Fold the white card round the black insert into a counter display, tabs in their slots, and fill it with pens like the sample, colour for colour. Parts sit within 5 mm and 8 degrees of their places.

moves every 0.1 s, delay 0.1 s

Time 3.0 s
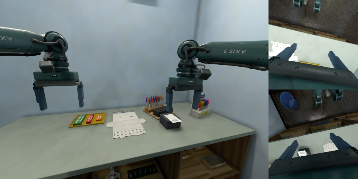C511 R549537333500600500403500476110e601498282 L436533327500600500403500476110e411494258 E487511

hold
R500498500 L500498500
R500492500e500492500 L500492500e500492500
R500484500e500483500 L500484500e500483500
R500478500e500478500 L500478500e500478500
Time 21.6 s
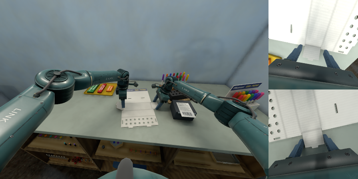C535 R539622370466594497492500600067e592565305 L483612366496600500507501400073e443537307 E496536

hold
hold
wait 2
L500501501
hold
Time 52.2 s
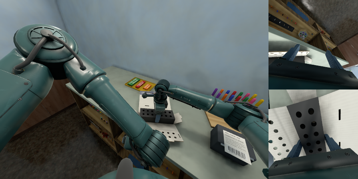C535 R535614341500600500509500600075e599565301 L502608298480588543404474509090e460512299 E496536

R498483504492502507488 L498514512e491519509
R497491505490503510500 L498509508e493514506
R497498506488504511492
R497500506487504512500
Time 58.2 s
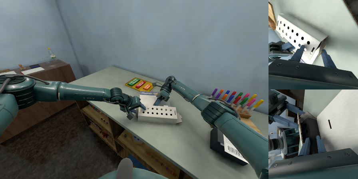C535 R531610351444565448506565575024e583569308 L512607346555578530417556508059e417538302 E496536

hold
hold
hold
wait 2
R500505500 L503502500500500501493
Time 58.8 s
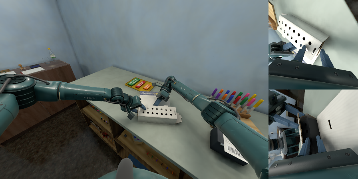C535 R531610351444565448506565575024e582569308 L512607345556577530418556507049e417538302 E496536

R503498503502500498495 L504501499
R516496507507500498500
R531495510513499497493
R540496509517499496500
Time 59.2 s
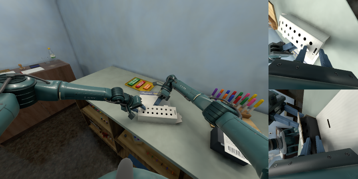C535 R534609352445568451507562578019e585568307 L513606345556577530418556508042e418537302 E496536

R542497508518499496496
R543499502517499497500
R543500495517499497500
R543501487518500497500
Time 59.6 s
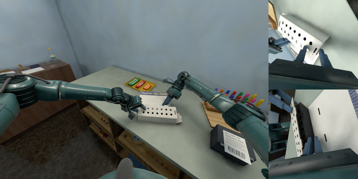C535 R552608355450581470508540591010e600566299 L513606345556577530418556508042e418537302 E496536

R543501481518500497490
R543502478517499496500
R539505477516499496500
R527515475512499498500
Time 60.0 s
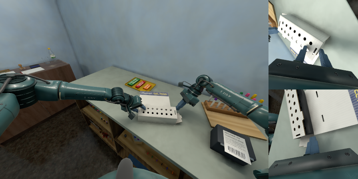C535 R571609348454589493509513599000e620563281 L513606345556577530418556508042e417537302 E496536

R513524475507500499500
R497520483503500501500
R485509492500500503500
R480498499500500505500
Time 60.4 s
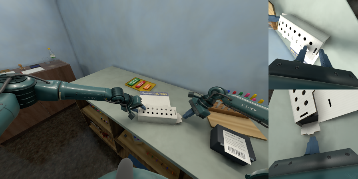C535 R577616339456589504509499600000e629559266 L513606345556577530418556508042e417537302 E496536

R480491501500500506500
R480491502500500506500
R482494503500500506500
R489497502
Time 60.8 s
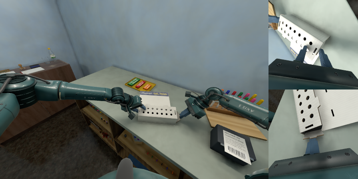C535 R569613338449586505509500600000e628561267 L513606345556577530418556508042e417537302 E496536

hold
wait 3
R500501500
hold
R500502500
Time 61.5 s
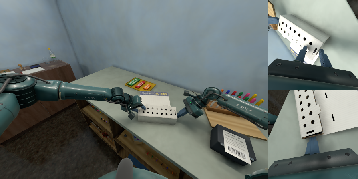C535 R566613339446584505509500600000e628562268 L513606345556577530418556508042e417537302 E496536

hold
hold
hold
R498500501 L501505499499501496500
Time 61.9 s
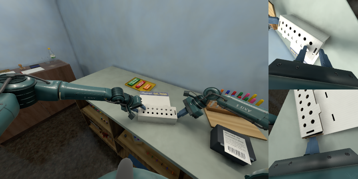C535 R566613339446584505509500600000e628562268 L513606345556577530418556508042e417537302 E496536

R496500501 L502508500498501491500
R495500501 L502509500498500491500
R496500500 L502509499498500493500
R497500500 L501507499499500496500
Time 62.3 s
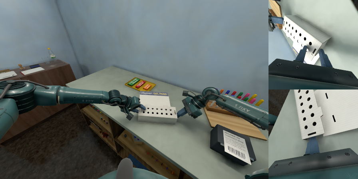C535 R565613339446584505509500600000e627562269 L514608346565570529425566507043e414542301 E496536

L501505498
hold
hold
L501504498499500500500
L501504498499500499500
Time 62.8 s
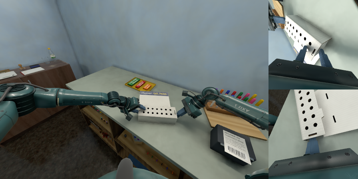C535 R564613339446584505509500600000e627562269 L514608346567568529427568507043e413544300 E496536

L501506498
L501508499
L501509499
L501508499499501501500
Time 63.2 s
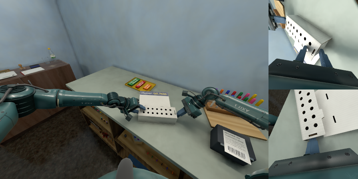C535 R564613339446584505509500600000e627562269 L514609346568567529429570507043e413545300 E496536

L501507498499501500500
L501506498499500500500
R499501501 L501505498498500499500
L501504497
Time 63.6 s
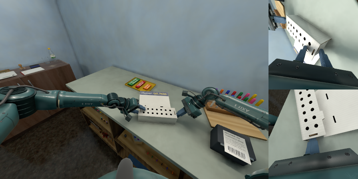C535 R564613339446584505509500600000e627562269 L514610346569566529430571507043e413546300 E496536

R498500500 L501504497499500500500
hold
R499500500
hold
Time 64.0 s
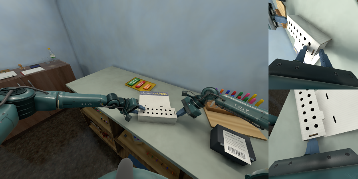C535 R564613339446584505509500600000e627562269 L514610346570565529431572506043e412547300 E496536

hold
R500500500 L501505498499501502500
R501500500 L501507498499501503500
L501509498
R502501501 L501509498500500502500
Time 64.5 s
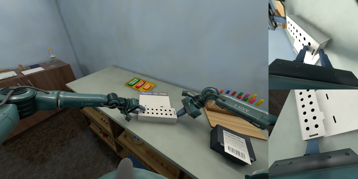C535 R564613339446584505509500600000e627562269 L514610347569566528430571506043e413547300 E496536

L501508497
hold
hold
R509496503501500501500 L499501498499501507516
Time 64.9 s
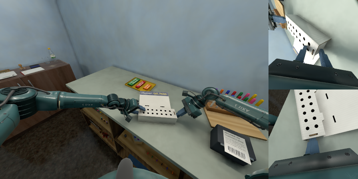C535 R564613339446584505509500600000e627562269 L514611347569566529430571507043e413547300 E496536

R516493508502502501500 L497496498500500512518
R516494523503505502500 L498493499502499516500
R512497539505507503500 L502492499503500518511e523471508
R509500549506508503500 L502494500503500519500
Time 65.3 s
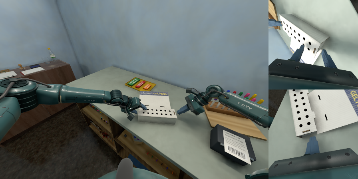C535 R570611346444582510514497599000e627562269 L513609346556577531418557508063e416541302 E496536

R508501552506509503500 L502493501503499519500
R507500552506510503500 L501493501503499518500
R507500552507510503500 L502493500503499518500
R507501552507509503500 L506494500503499518500
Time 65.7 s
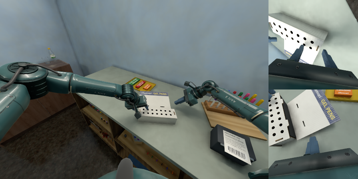C535 R573611368442578524527490596000e620567279 L514606347533588535406532509063e428530304 E496536

R507501548506509503500 L513494501503500517491
R506500539505508502500 L526497500503500514500
R505500529505506501500 L537500499503500511483
R503500516503503501500 L540503499503500508500
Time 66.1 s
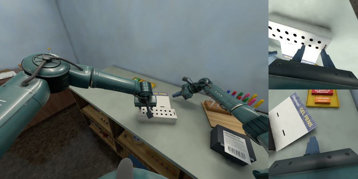C535 R575611387442573537539485591000e610569290 L522604347511591539401508509050e446525305 E496536

L534506499503499506500
L520511500502500504500
L507514500
L500510501
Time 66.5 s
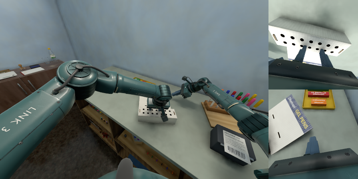C535 R576611389442572539540483590000e607569293 L534607347504591542400500509045e465529303 E496536

hold
L499509499499500500500
R500501501
hold
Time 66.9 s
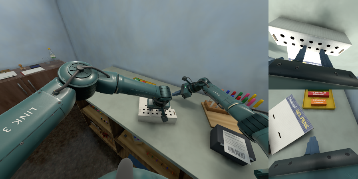C535 R576611389443572539540483590000e607569293 L534607347504590543400500509045e465530304 E496536

hold
hold
R500500502
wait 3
R496506504
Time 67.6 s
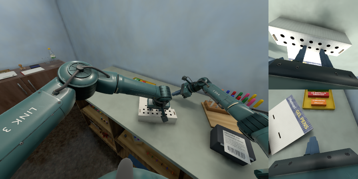C535 R576611390443572539540483590000e607569293 L534607347504590543400500509045e465530304 E496536

R490510507
R487512508
R487512508
R487512508
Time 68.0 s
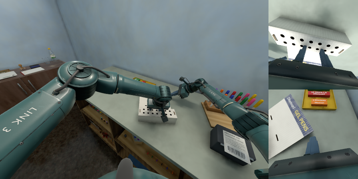C535 R572614392442572539540483590000e604570295 L534607347504590543400500509045e465530304 E496536

R489509506
R492498501
R496485495
R498475488
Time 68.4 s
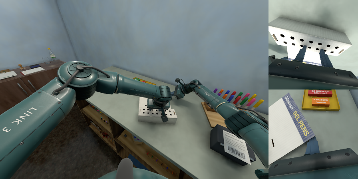C535 R567617393442572539540483590000e601571297 L534607347504590543400500509045e465530303 E496536

R497471481
R496471474
R495472470
R494475466
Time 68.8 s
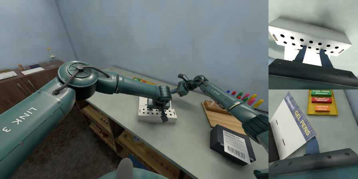C535 R567604386443572540541482589000e611568290 L534607347504590543400500509045e465530304 E496536

R493479462
R491482461 L500509500
R490485461
R490490464498498501500
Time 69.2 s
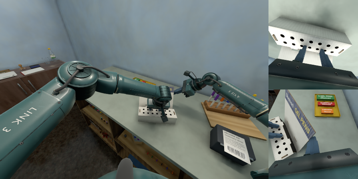C535 R566593371444572541542482589000e622563278 L534607347504590543400500509045e465530304 E496536

R491494469
R491498477
R492499484
R495500492
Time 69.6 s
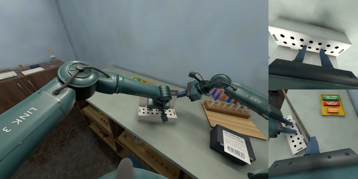C535 R564589357443572540541483590000e629558268 L534607347504590543400500509045e465530304 E496536

hold
hold
R507500501499498500500 L499500499
R515499501498497500510 L499491497
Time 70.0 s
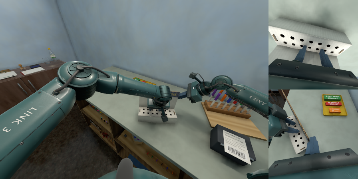C535 R563589355443572539540483590000e630557267 L534607347504590543400500509045e465530304 E496536

R516495500496493499500 L499481489
R510492496494488498519 L499477479
R505491494493486497500 L498480478
R503492493492486497510 L498487482
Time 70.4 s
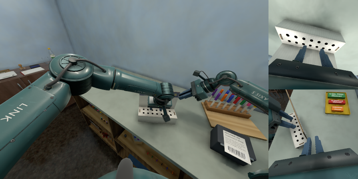C535 R569587354440575528530488595019e628557269 L533601342504591542400500509046e463524303 E496536

R502492493492486497500 L499494489
R501493493493487498500
R500495496495492499500
hold
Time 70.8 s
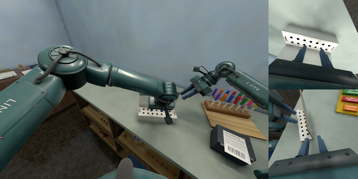C535 R570583351440579507509498600029e624558277 L533597337504591542400500509046e461521302 E496536

L500500500
hold
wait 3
R500500499
hold
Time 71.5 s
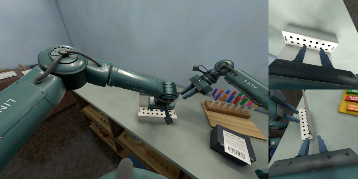C535 R570583350440580504507500600029e623558278 L533597337504591542400500509046e461521302 E496536

hold
hold
R491501499 L489500500e492494500
R481501498500501500500 L477499499
R472500499 L464498499
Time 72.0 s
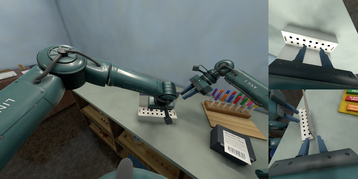C535 R568583350440580504507500600029e623558278 L531597337504591542400500509046e460520302 E496536

R468500502 L455497499
R465500504 L451497499
R463500503 L449497499
R467500503 L448497499
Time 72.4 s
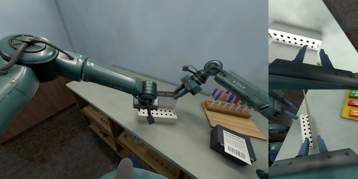C535 R555583350440580505508500600029e620560283 L513596336504591542400500509046e443515302 E496536

R474500502500500500496 L448497498
R486500501 L449497498e455492485
R496500500500500500496 L449497499e456493482
L449497499e456496480
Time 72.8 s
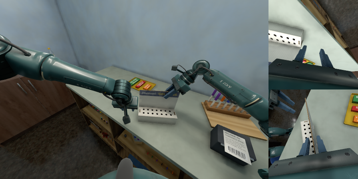C535 R544582351440580505508500600025e615561288 L490594335504591542400501509046e422511297 E496536

R500500500500500500496 L449497499
L448497499
R500500500500500500496 L448497498
L449497498e458511468
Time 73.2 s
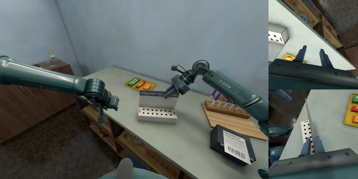C535 R544583351440580505508500600018e615562288 L468593335504591542400501509046e402511287 E496536

R500500500500500500496 L449498498e459517466
L450498499e462522465
R500500500500500500497 L452497499e467523465
L461498499e476516470
